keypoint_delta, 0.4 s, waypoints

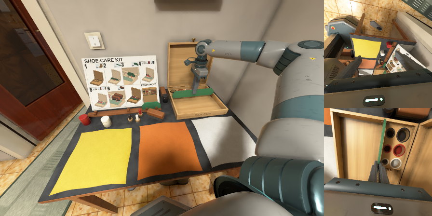R 211 392 609, -1 100 0, -14 0 99, 5. L -526 177 231, 45 87 22, -45 0 89, 128. Head -26 41. Camera 459, 0 66 75, 100 0 0

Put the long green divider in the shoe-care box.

R500504500499499504500499495 L500500500500500500500500500
